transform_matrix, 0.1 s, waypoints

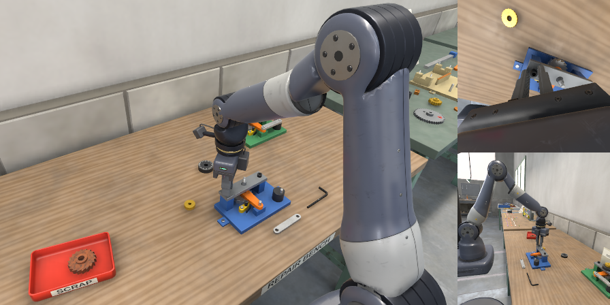R 485 -20 81, 0 -1 -100, 63 -77 0, 19. Base. Camera 14 365 641, 63 -51 -59, -60 -80 5
matrix: 0.775 0.632 -0.004 0.485 0.632 -0.775 -0.006 -0.020 -0.007 0.002 -1.000 0.081; gripper: 0.019
base: 0.000 0.000 0.000

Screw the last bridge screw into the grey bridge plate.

matrix: 0.239 0.971 -0.008 0.485 0.971 -0.239 0.002 -0.020 0.000 -0.008 -1.000 0.081
base: 0.000 0.001 0.000
